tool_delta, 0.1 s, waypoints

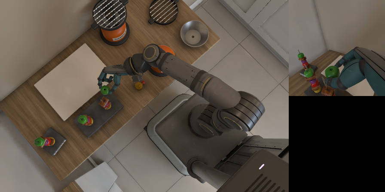R -136 873 168, -40 58 -71, -87 0 49, 15, tips 13 19 104, 13 56 105, 6 37 53. Base. Camera 1084, 0 99 16, 100 0 0

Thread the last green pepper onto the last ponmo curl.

R515501528500500500485t501510498i501491498m500500500 B501499500
